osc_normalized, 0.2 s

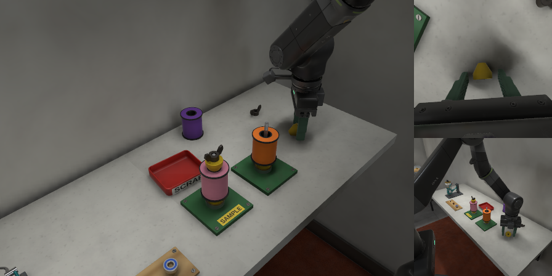R 590 15 21, 0 -1 -100, 90 -43 0, 54. Base. Camera -10 478 552, 75 -26 -61, -35 -94 -3

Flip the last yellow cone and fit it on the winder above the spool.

[-0.001, -0.002, -0.001, 0.190, -0.097, -0.001, 0.02, 0.000, 0.000, 0.000]
